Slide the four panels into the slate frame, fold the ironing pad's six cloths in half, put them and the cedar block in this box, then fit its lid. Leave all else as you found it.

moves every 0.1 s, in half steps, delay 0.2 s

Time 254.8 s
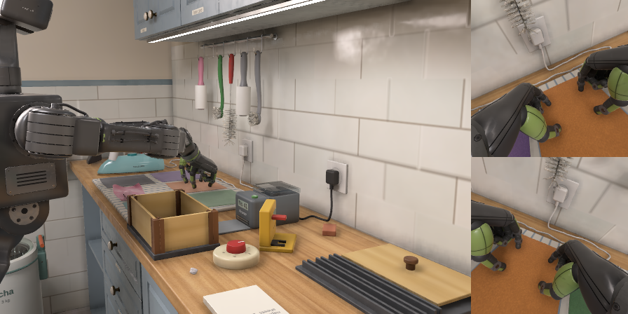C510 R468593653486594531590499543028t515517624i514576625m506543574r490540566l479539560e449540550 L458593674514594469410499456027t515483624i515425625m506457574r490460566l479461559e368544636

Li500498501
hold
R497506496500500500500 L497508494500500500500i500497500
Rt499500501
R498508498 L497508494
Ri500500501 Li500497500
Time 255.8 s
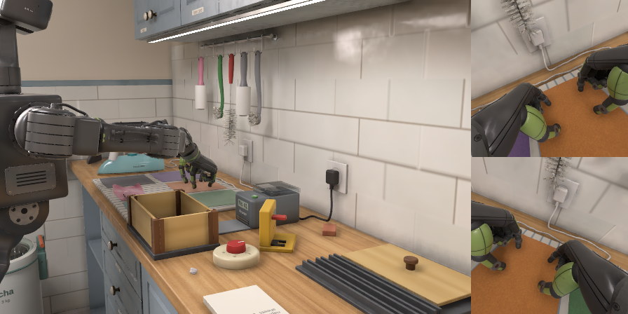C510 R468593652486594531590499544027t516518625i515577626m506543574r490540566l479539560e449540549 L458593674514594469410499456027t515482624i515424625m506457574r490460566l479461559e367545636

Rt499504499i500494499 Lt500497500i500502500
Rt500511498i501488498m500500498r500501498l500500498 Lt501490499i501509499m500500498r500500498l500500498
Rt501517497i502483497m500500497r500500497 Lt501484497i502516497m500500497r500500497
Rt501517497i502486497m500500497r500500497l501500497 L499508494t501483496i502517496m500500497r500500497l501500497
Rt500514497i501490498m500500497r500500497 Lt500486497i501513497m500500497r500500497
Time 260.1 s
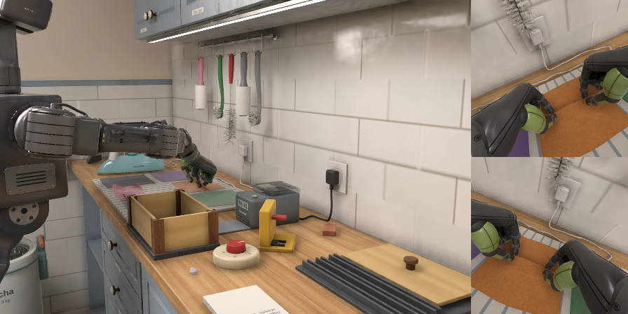C510 R467593653486594531590499544000t516540622i517555624m507545563r490542556l478542551e449540550 L458594673514594469410499456000t516461623i516445624m506455562r490457556l478459551e367545636

hold
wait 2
R499500496 L499498496
R499492496 L499492496
R501480494 L499480496
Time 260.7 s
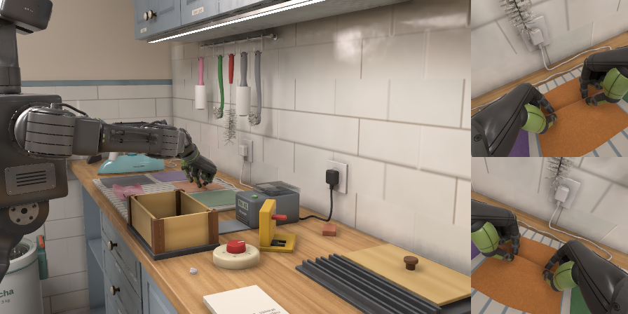C510 R467593653486594531590499544000t516540622i517555624m507545563r490543556l478542551e449540550 L458594673514594469410499456000t516461623i516445624m506455562r490457556l478459551e367545636

R499466492t500509497i501491497r500501500 L495466495t500490496i502510496
R496456490t500504499i501496499 L493454493t500495498i501505498r500500499
R494452489500500502500t500502500i500497500 L491450491t500496499i501503499
R490452487i500497499 L486452488500500498500m500500501
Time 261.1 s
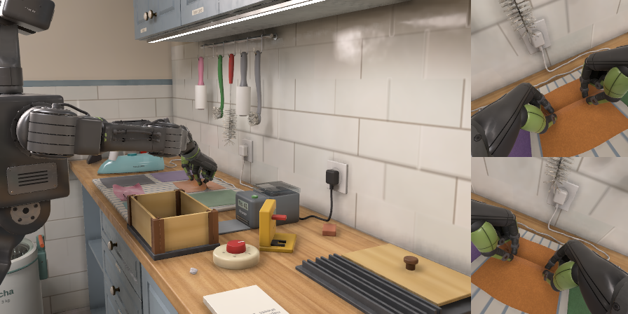C510 R467589652486594531590499544000t516540622i516555624m507545563r490543556l478542551e451537548 L458589673514594469410499456000t516461623i517445624m506455562r490457556l478459551e364543638

R486454486t500504499i500496499m500500501 L482454487r500500501
R481456485 L479456485i500504499
R481458483498498500500 L479456483
R478464479r500500501 L476462479500498500500
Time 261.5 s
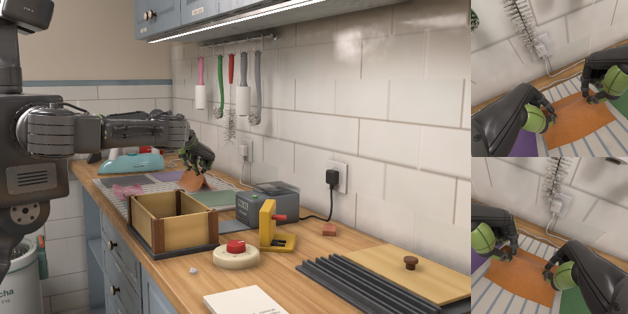C510 R465579651485594531590500544000t516540623i516555624m507545563r490543556l478542551e455532546 L455579672515594469410500456000t516460623i517445624m506455563r490457556l478459551e358540641

R474472476 L472470478t500495498i501505498
R469478472 L466480475e459492513
R465486471 L463486471t500493498i501507498r500500499
R468492475 L465490473t500491497i501508497
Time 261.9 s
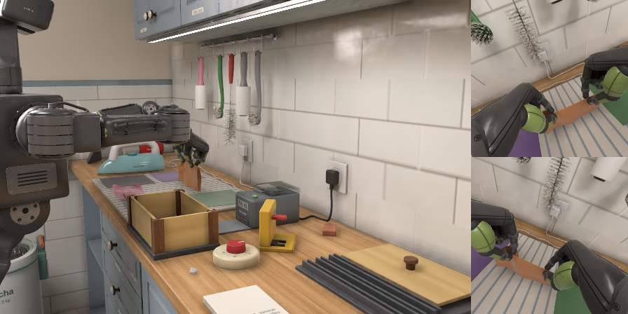C510 R459572647485594530590500544000t516540623i516555625m507545563r490543557l478542551e458528543 L449572668515594469410500455000t516461623i517445624m506455563r490457557l478459551e348538644

R472494478500500500500 L472494478t500490496i501510496
R479494483 L479494483t500488495i502512495m500499499
R488494486 L486496488t500489496i502510496
Lt500494499i501505499
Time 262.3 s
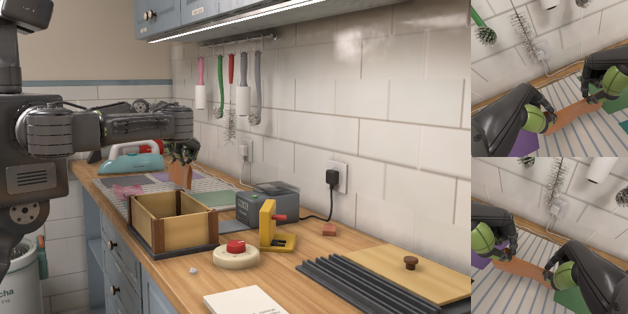C510 R452571642485594531590500544000t516540623i516555625m507545563r490543557l478542551e460528541 L442571663515594469411500455000t516461623i516446624m506455563r490457556l478459551e340539646

L497496496t500495499i501504499
Lm500501501
Li500505498
hold
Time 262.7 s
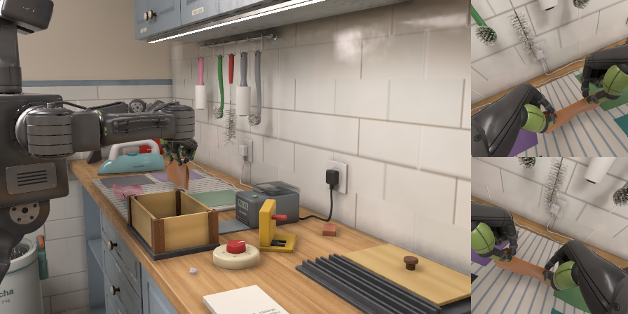C510 R452571641485594531590500544000t516540623i516555625m507545563r490543557l478542551e460527541 L441571662515594469410499456000t516461624i517445625m506455562r490457556l478459551e339539646

hold
R499498496 L500498498
hold
hold
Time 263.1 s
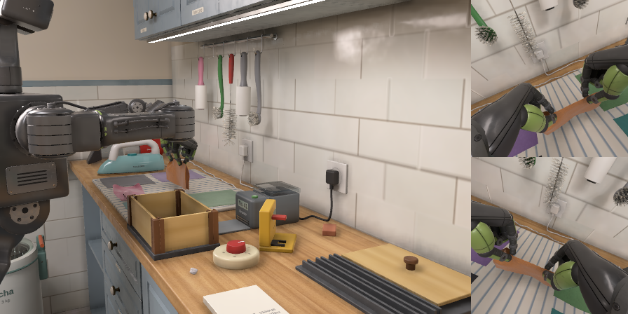C510 R452571641485594530590500544000t516540623i516555625m507545563r490543557l478542551e460527541 L441571662515594469410499456000t516461624i516445625m506455563r490457556l478459551e339539646

L500498498
hold
hold
hold
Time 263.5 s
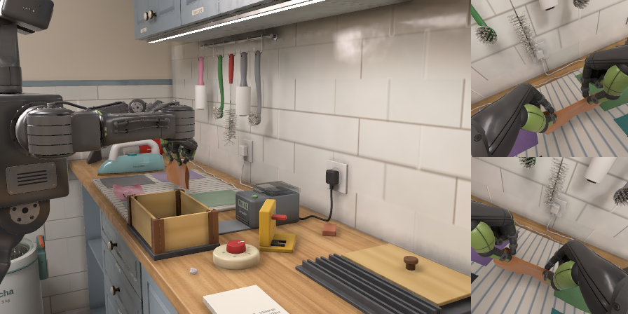C510 R452571641485594530590500544000t516540623i516555625m507545563r490543557l478542551e460527541 L441571662515594469410499456000t516461624i516445625m506455563r490457556l478459551e340539646

hold
hold
hold
hold
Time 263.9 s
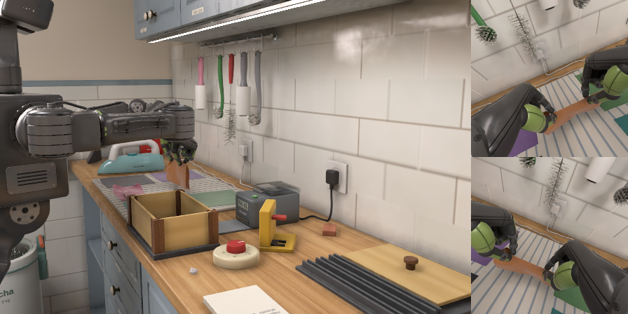C510 R451571641485594530590500544000t516540623i516555625m507545563r490543557l478542551e460527541 L441571662515594469410499456000t516461624i516445624m506455563r490457556l478459551e340539646

hold
hold
hold
hold
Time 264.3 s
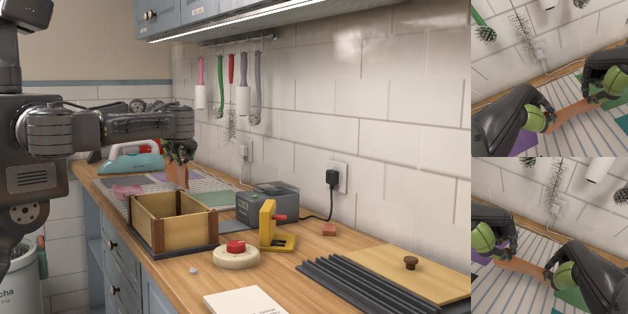C510 R452571641485594530590500544000t516540623i516555625m507545563r490543557l478542551e460527541 L441571662515594469410499456000t516461624i516445624m506455563r490457556l478459551e340539646

hold
hold
hold
hold
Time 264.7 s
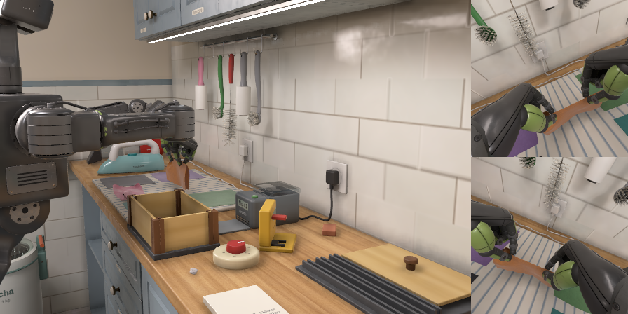C510 R452571641485594530590500544000t516540623i516555625m507545563r490543557l478542551e460527541 L441571662515594469410499456000t516461624i516445624m506455563r490457556l478459551e340539646

hold
R497500494 L497500496
R495506493 L495504493
R490512489 L490510489
R486514488502500498500 L486514486
R480516487 L481518483
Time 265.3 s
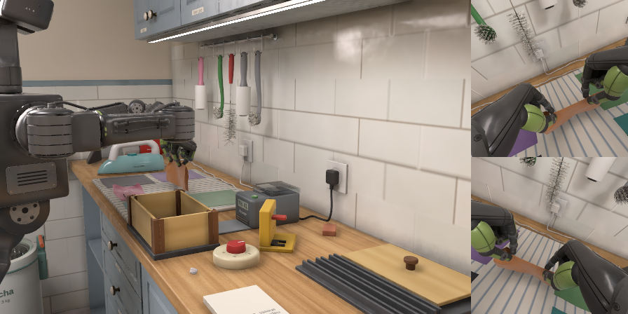C510 R450572640485594530590500544000t516540623i516555625m507545563r490543557l478542551e461528541 L440572662515594469410500456000t516461624i516445624m506455563r490457556l478459551e338539646

R475518484 L477518481
R473518482 L473516482
R471516482 L471516482500502502500
R473516484e496520503 L473518484
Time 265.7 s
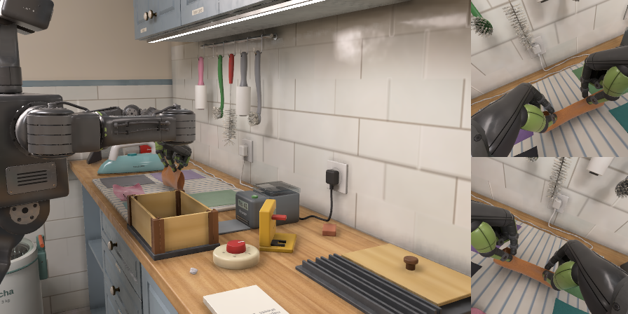C510 R445577637485594531590499544000t515540623i516555625m507545563r490543557l478542551e461530540 L434577658515594469410499456000t516461624i516445624m506455563r490457556l478459551e332541646

R473518484e495520505 L475520484500500500500
R473522484 L475520484
R475520484 L473520484
R473520484 L473520484
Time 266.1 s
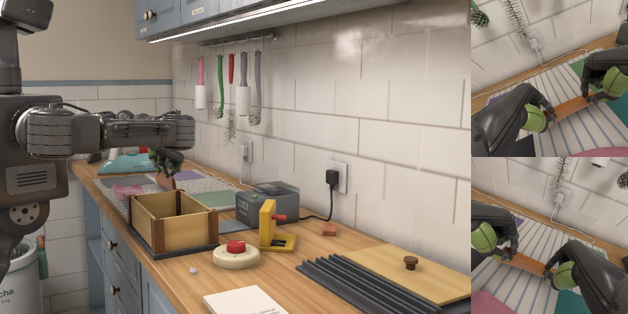C510 R439582634485594531590499544000t515540623i516555625m507545563r490543557l478542551e461534540 L429582655514594469410499456000t516461624i516445624m506455563r490457556l478459551e326543645

R475522486 L475520484
R477524485 L477522485
R477524485 L480524487e479498497
R482522489 L482522489
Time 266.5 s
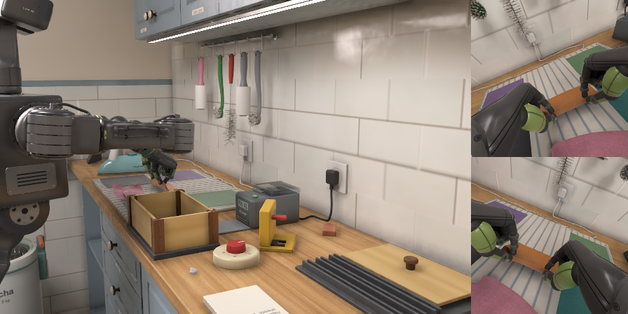C510 R434587632485594531590499544000t515540623i516555625m507545563r490543557l478542551e460537541 L424587653514594469410499456000t516461624i516445624m506455563r490457556l478459551e320544644

R486518490 L486516490
R491514491 L491514491
R495508495 L495510495
L497502496
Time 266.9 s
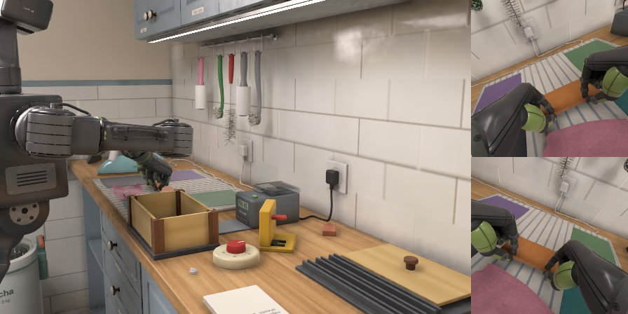C510 R431591630485594531590499544000t515540623i516555625m507545563r490543557l478542551e459539541 L421592651514594469410499456000t516461624i516445624m506455563r490457556l478459551e316544644

R499500496
hold
hold
Rl500500501 Lr500500501
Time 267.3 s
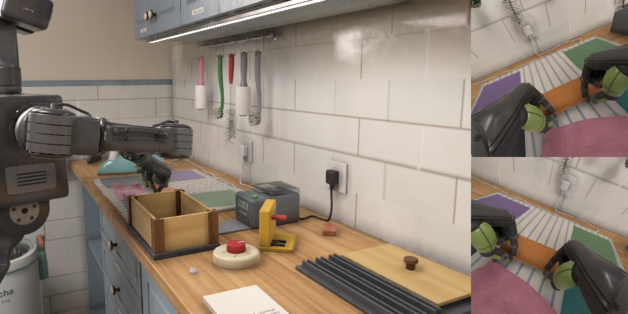C510 R431592630485594531590499544000t515540623i516555625m507545563r490543557l478542551e459539541 L421592651514594469410499456000t516461624i516445624m506455563r490457556l478459551e316545644

Rt501500500i500500499m499500502r500499501l501499502 Lt499499499i500501499m500500502r500501502l500501501
Rt500492501i499507500m500497505r500499503l501498503 Lt499507500i499493500m500501507r500502506l501501503
Rt500487501i499511501m500497507r500499505l500499505 Lt499512501i499488501m500501509r500501505l500501505
Rt499488501i499511501m500500507r500499504l500499504 Lt500512501r500501503l500501504
Rm499501505 Lm500500504r500500502
Rm499501503r500500502l500500502 Lt500503500r500500502l500500502
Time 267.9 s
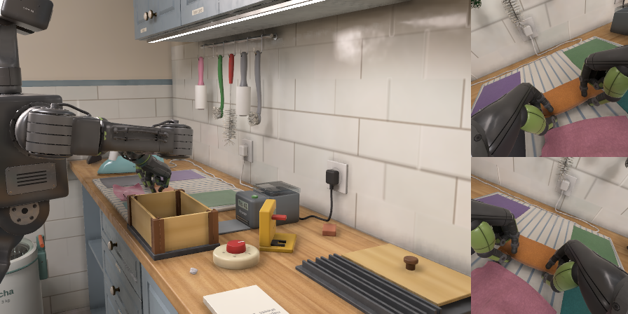C510 R431592630485594531590499544007t515531624i515564625m507542570r490542561l478540556e459539541 L421592651514594469410499456008t515469624i516436625m507457571r490459562l478460555e316545644

Rm500500502
Rr500500502l500500502 Lr500500502l501500502
hold
Rr500499501 Lr500500502
Rr500499501l501499501 Lr500501501l500500501
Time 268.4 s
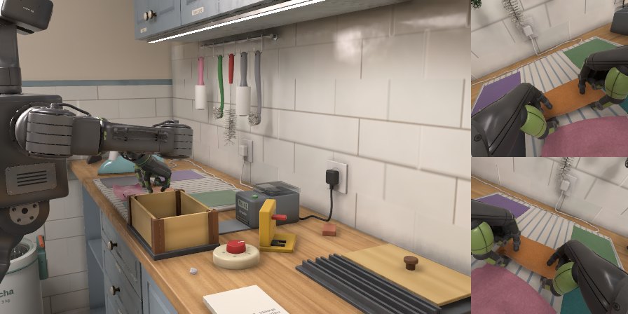C510 R431592630485594531590499544014t515526624i515568625m506543574r490541565l478540559e459539541 L421592651514594469410499456014t515474624i515433625m507457574r490459566l479461559e316545644

hold
R500496498r500499501 Li500499500
R500488498 L499488496
R499476496t500499500i500501500 L499476496t500502500i500498500
R501462494 L500462498
R504452489t500496500i499503500 L501454494t500503500i500497500
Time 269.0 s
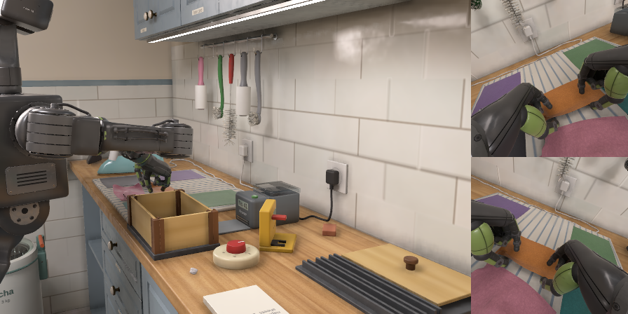C510 R431590630485594531590499544015t515526624i515568625m506543574r490540566l479539560e459538541 L421590651514594469410499456015t515474624i516432625m507457574r490460566l479461559e316544644

R508456472 L506456475
R513464453t500495500i500505500 L511464454t500504500i499495500
R518474436 L516474437
R521480428t500495500i500505500 L521482428t500505500i500495500
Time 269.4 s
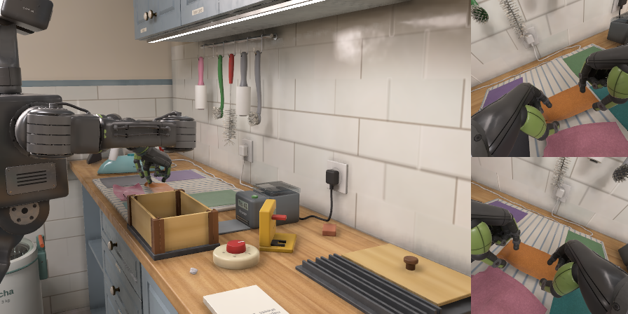C510 R433580623485594531590499544022t515521624i515573625m506543574r490540566l479539560e464533537 L422580645514594469410499456021t515478624i515427625m507457574r490460566l479461559e317542645

R520486424 L520488424i500497500
R520490424 L520490422
R518498424 L518496424
R518504424e529510441 L520502424
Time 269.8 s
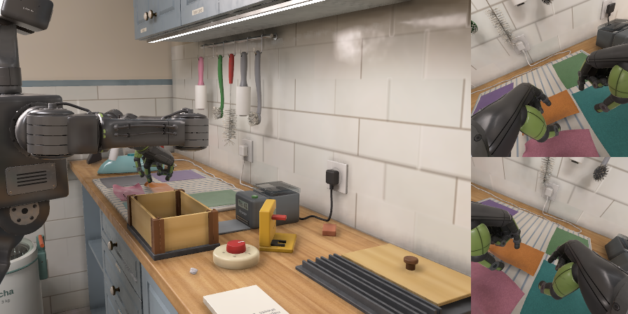C510 R437578607485594532590499544028t514517624i515576625m506543574r490540566l479539560e472531525 L427578629514594469410499456027t515482624i515424625m507457574r490460566l479461559e321542645

R519508426 L520508424
R519510426 L520510424500502500500e540510500
R518510432500502500500 L518508434
R513506443 L514504445
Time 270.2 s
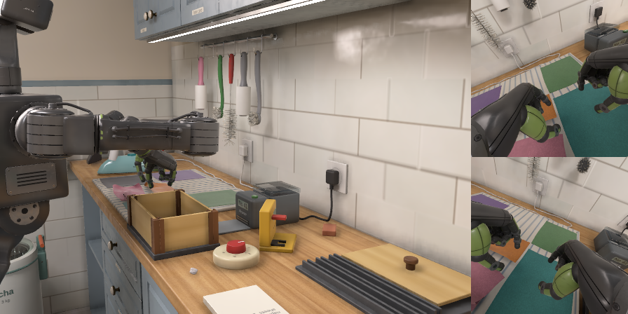C510 R441580591485594531590499544028t514517624i515576625m506543574r490540566l479539560e478533512 L431580613514594469410499456027t515482624i515424625m507457574r490460566l479461559e329545645

R510504458 L508504458
R506502473 L506502473
R502502488 L502500486
R499500496
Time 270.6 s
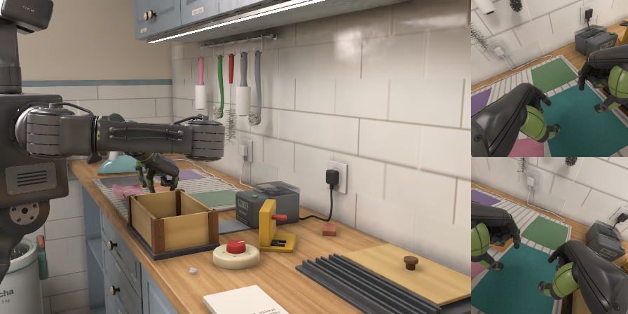C510 R443581584486594532590499543028t514517624i515576625m506543574r490540566l479539560e481534503 L433581605514594469410499457027t515482624i515424625m507457574r490460566l479461559e335547644

hold
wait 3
R500498500
hold
hold
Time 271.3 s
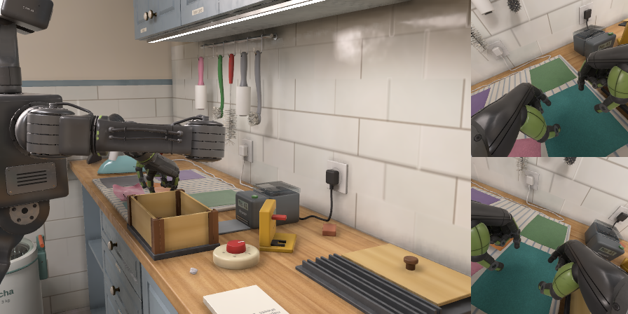C510 R444581584486594531590499543028t514517624i515576625m506543574r490540566l479539560e481534502 L433581605514594469410499457027t515482624i515424625m507457574r490460566l479461559e336547644

R498498498
hold
L500500498
R500502498 L500502498
R500508498 L500506500
R500514498 L500514502
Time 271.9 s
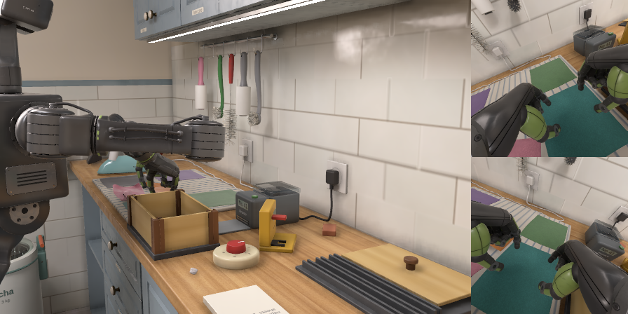C510 R443582584486594532590499543028t514517624i515576625m506543574r490540566l479539560e481534503 L433582605514594469410499457027t515482624i515424625m507457574r490460566l479461559e336547644

R500520498 L500520502
R500526500 L500526502500500498500
R498528500 L500528502
R498526498 L500526502
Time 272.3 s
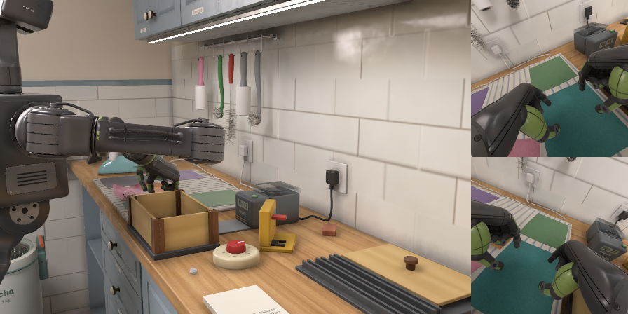C510 R444585584486594531590499543028t514517624i515576625m506543574r490540566l479539560e480537502 L433585606514594469410499457027t515482624i515424625m507457574r490460566l479461559e335550644

R498522498 L500522500
R500516498500500500500 L500516498
R500510498 L499510496
hold
